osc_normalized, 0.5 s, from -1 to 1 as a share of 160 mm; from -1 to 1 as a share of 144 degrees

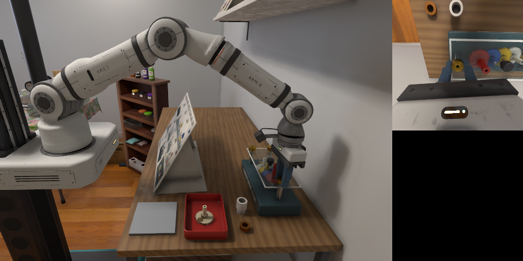R 740 -137 920, -1 1 -100, -9 100 1, 26. Base. Camera 459 -706 1324, 4 92 -39, 100 -4 1

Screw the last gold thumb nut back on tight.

[0.000, 0.000, 0.000, 0.004, -0.003, 0.416, 0.25, 0.000, 0.000, 0.000]
